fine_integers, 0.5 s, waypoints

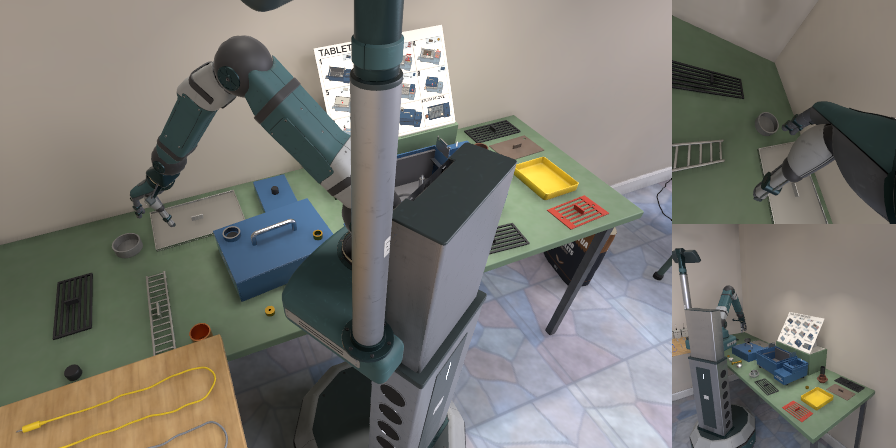R 635 172 178, -1 0 -100, 97 26 -1, 92, tips 15 -7 124, 21 98 127, 4 102 125. Base. Camera -299 516 960, 48 -54 -69, -77 -63 -3
63494,17209,17784,-19071,-24896,79,9230,1497,-745,12447,2105,9779,12662,409,10192,12546,0,0,0

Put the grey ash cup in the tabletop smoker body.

78633,21887,8430,-19048,-24974,-69,9289,1511,-835,12436,2118,10175,12521,405,10164,12548,25,0,-2
